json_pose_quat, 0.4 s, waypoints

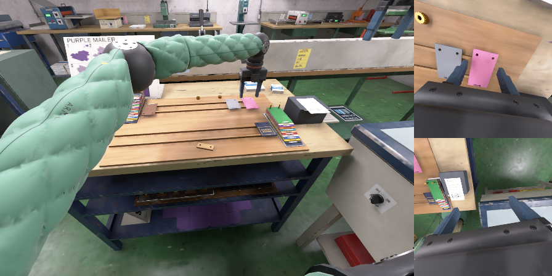R 598 -718 308, 0 0 -100, 0 -100 0, 110. L 799 -395 50, 0 0 -100, -13 -99 0, 66. Camera 143 -29 400, 74 -18 -65, -24 -97 0
{"right": {"position": [0.598, -0.718, 0.308], "rotation": [0.001, -1.000, 0.000, 0.001], "gripper": 0.110}, "left": {"position": [0.799, -0.395, 0.050], "rotation": [0.001, 0.998, -0.067, 0.000], "gripper": 0.066}}

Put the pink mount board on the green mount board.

{"right": {"position": [0.599, -0.718, 0.308]}, "left": {"position": [0.799, -0.396, 0.027], "rotation": [0.001, 0.998, -0.067, 0.001]}}
